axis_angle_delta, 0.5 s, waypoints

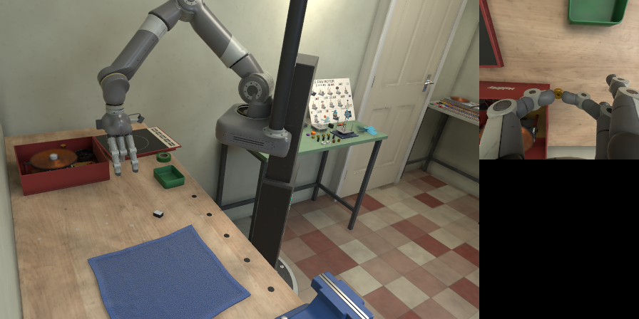R 467 314 979, -4 4 -100, -77 64 5, 11, tips 0 -19 158, 30 95 176, 0 14 160, -30 96 176. Base. Camera -201 1317 1615, 19 -87 -46, -96 -27 12

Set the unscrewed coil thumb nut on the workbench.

position: -0.6 -0.3 -7.3; rotation: -0.19 0.26 -0.95 1.6; gripper: 0.0; thumb: 0.0 0.6 -0.3; index: 0.0 0.0 0.0; middle: 0.0 -1.0 -0.5; ring: 0.0 0.0 0.0
base: 0.0 0.0 0.0
